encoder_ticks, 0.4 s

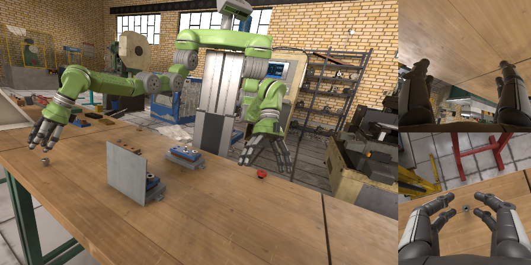R joints 18 39 36 23 151 81 -101, 747 -438 87, 42 -24 -87, -49 -87 0, 36, tips 18 -26 146, 18 26 147, -18 26 146, -18 -25 146. L joints 10 -14 70 67 39 -116 -35, 590 290 130, 46 9 -88, -41 90 -13, 126, tips 18 75 147, 18 -75 147, -18 -74 147, -18 74 146. Torso joints 721. Base. Camera 1145 196 375, -93 -22 -30, -27 95 13
2251,2491,2456,2304,3763,2971,902,36,18,-26,146,18,26,147,-18,26,146,-18,-25,146,2166,1892,2842,2806,2487,730,1645,126,18,75,147,18,-75,147,-18,-74,147,-18,74,146,721,0,0,2048

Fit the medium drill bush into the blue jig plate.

2252,2500,2433,2303,3768,2943,920,36,18,-26,146,18,26,147,-18,26,146,-18,-25,146,2166,1893,2842,2805,2487,729,1645,126,18,75,147,18,-74,147,-18,-73,147,-18,74,147,721,0,0,2048
